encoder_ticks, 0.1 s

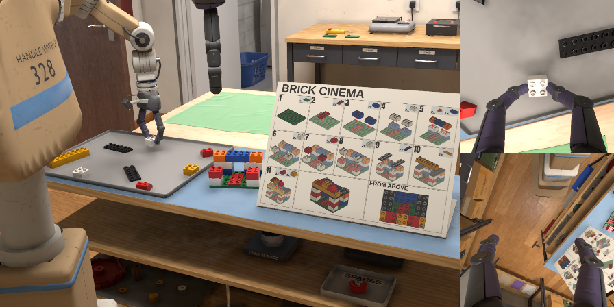R joints 136 14 -110 91 -84 44 71, 375 -163 410, 0 0 -100, 0 100 0, 126, tips 0 -74 146, 0 74 147. L joints 77 90 -117 81 -50 5 35, 191 640 40, 0 0 -100, -67 74 0, 25, tips 0 22 145, 0 -20 146. Torso joints 636. Base. Camera 362 -989 594, 3 93 -36, 100 -6 -5
3599,2207,800,3078,1094,2552,2856,126,0,-74,146,0,74,147,2928,3071,714,2971,1478,2109,2451,25,0,22,145,0,-20,146,636,0,0,2048

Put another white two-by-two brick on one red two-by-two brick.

3599,2207,799,3077,1095,2552,2855,126,0,-74,146,0,74,147,2953,3046,755,3043,1414,2057,2567,10,0,-8,130,0,23,120,636,0,0,2048
